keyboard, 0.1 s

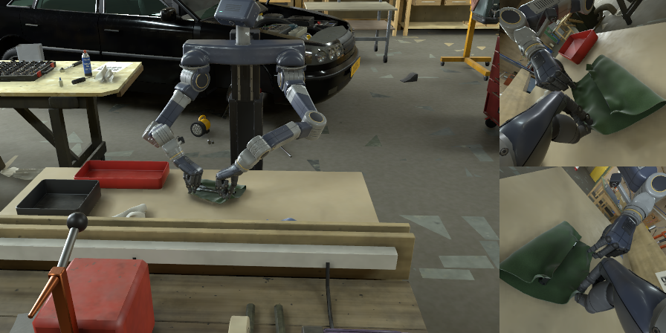R -227 882 1668, -4 99 -15, 96 0 -29, 0, tips 15 37 125, 17 50 125, 6 45 63, -10 42 56, -22 42 51. L -97 884 1630, -9 99 -13, 96 5 -29, 0, tips 15 -39 125, 27 -48 125, 6 -50 125, -10 -42 57, -22 -42 51. Base. Camera 1744, 0 43 90, 100 1 0

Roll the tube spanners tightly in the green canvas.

R> d1 r5 w3 k2 j1 L> d1 r5 w4 k2 j1
